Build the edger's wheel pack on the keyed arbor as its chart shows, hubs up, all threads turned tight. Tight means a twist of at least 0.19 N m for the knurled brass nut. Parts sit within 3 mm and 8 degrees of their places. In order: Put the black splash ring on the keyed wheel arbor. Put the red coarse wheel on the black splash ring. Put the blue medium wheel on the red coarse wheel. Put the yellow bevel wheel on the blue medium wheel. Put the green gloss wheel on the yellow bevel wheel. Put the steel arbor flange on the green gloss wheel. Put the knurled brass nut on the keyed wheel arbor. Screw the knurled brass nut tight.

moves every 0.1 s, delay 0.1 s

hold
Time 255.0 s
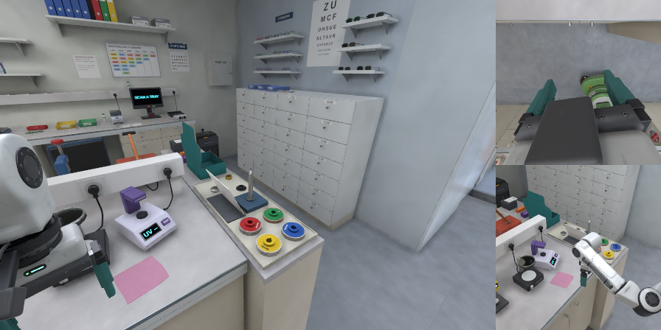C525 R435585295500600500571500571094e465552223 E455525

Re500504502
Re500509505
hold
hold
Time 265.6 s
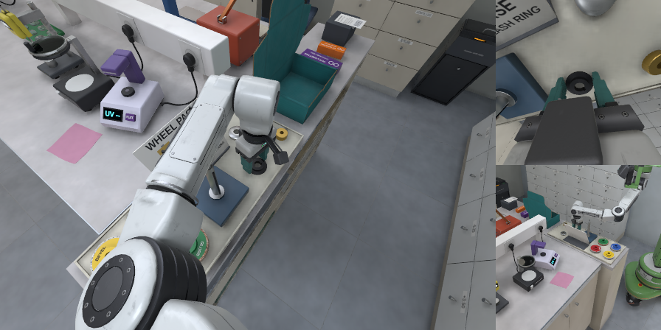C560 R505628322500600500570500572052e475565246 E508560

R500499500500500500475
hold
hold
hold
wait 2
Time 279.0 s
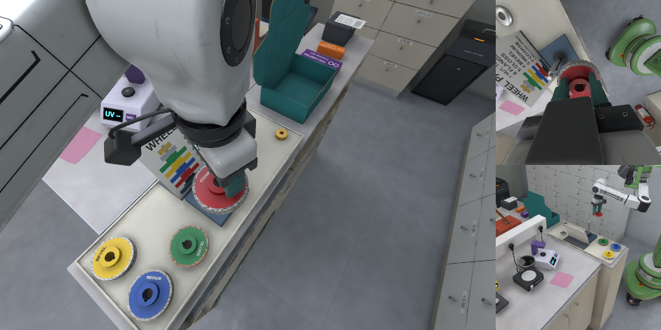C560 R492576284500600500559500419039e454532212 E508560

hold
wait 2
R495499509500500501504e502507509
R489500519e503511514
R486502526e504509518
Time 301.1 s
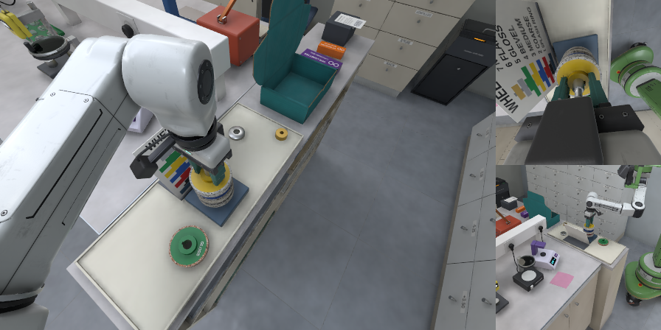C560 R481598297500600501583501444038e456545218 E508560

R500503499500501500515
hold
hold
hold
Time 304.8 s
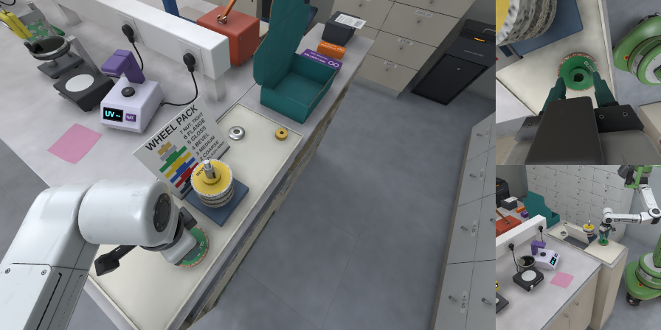C560 R467622267500600500572500431053e458556184 E508560

R500511500
hold
hold
R500500500500500500476
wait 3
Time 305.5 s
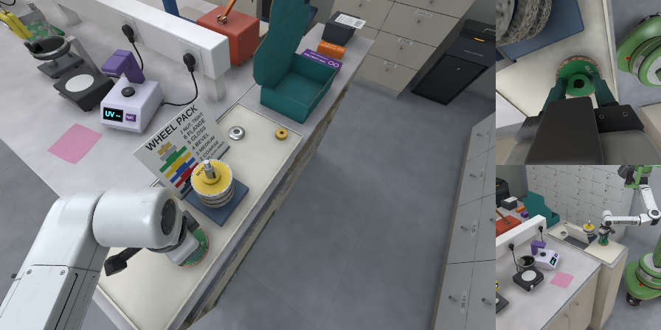C560 R467626267500600500572500431053e459559185 E508560

hold
hold
hold
hold
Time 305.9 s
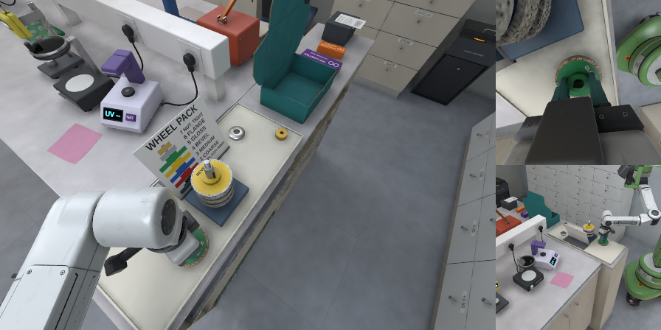C560 R467626267500600500572500431038e459559185 E508560

hold
hold
R500487500e497491500
R500475501500499500500e494483500
R497468503500493500500e495485504
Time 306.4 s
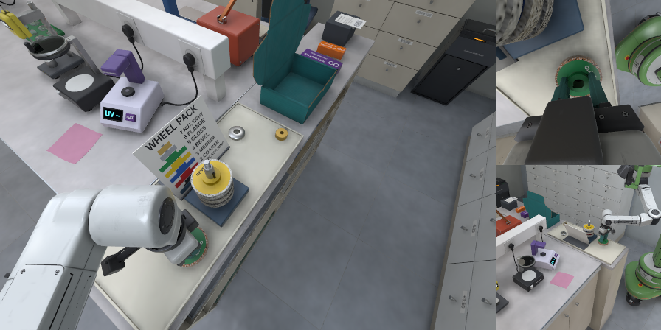C560 R467622267500600500572500431038e458558184 E508560

R494468506500484500500e496488505
R491472509500474500500e497492509
R488477512500465500500e497494511
R487479515500457500500e497495514
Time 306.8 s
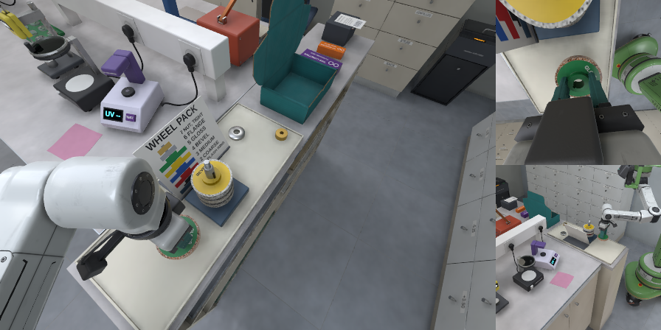C560 R464610270500600500589500455038e456553187 E508560

R487477517500452500500e497494516
R492476516500449500500
R498475514500448500500
R504475513500448500500e499497515
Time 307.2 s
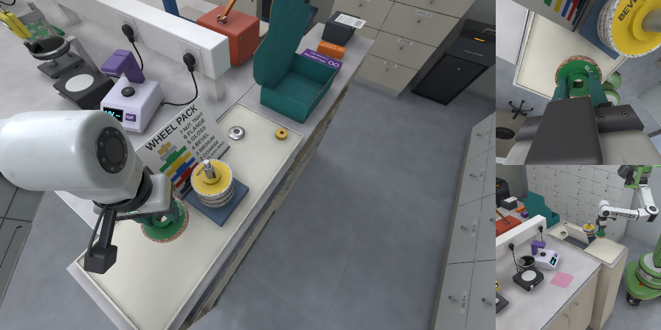C560 R459601276500600500597500524038e455550193 E508560

R509475512500448500500e496483513
R513476511500448500500e496479513
R515475510500448500500e496474513
R516475509500448500500e497477512
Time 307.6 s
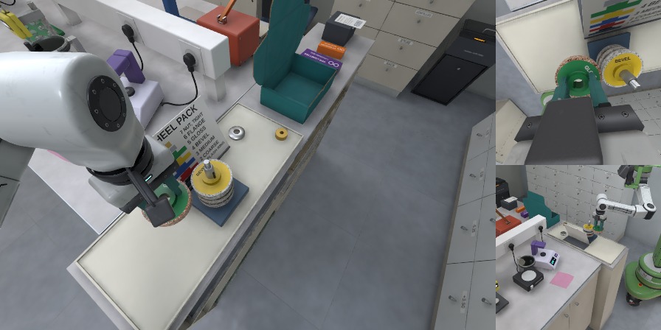C560 R463591282500600500553500585038e454545200 E508560

R516476509500449500500e498480512
R514478509501452500500e499475512
R513480508500457500500e499475510
R510484506500466500500
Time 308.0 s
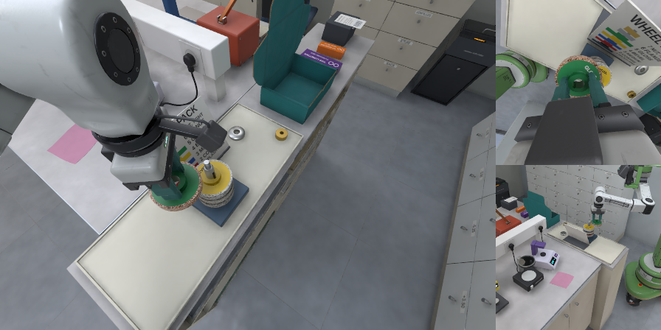C560 R470581286500600500483500599038e453536205 E508560

R507489504500477500500
R503493502500488500500
hold
hold
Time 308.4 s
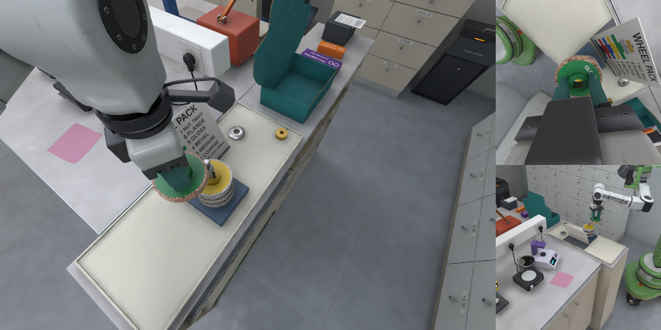C560 R472577287500600500456500590038e453531208 E508560

hold
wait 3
R508500509
R515502518e503506520
R519503523e505514526
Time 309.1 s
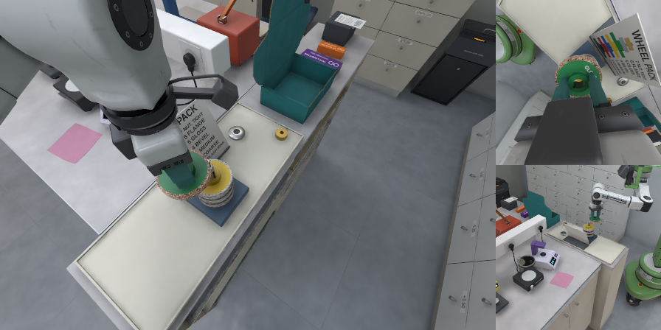C560 R474577290500600500456500590038e453531209 E508560

R518505521501499500500e507518527
R513512515e505513517
R507518508500500500500e502503507
R502518503e500501500
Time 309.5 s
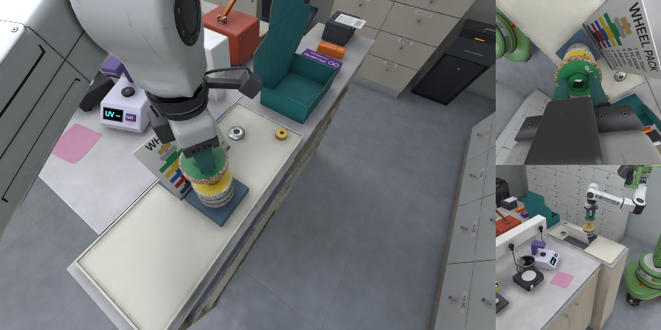C560 R481582297500600500455500589038e456537219 E508560

R501516500e500503499
R500516499
R500516500
R500516500
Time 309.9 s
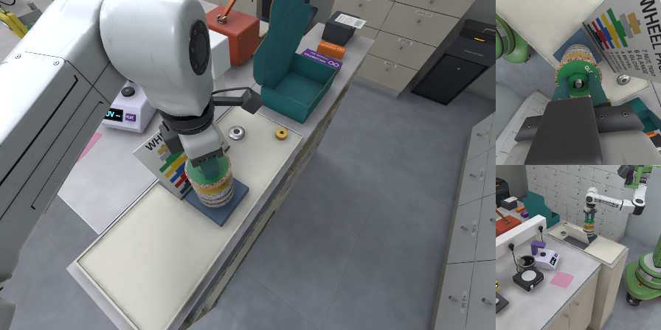C560 R481590298500600500455500589038e456539219 E508560

R500514500
R501508500
R501503500500500500515
hold
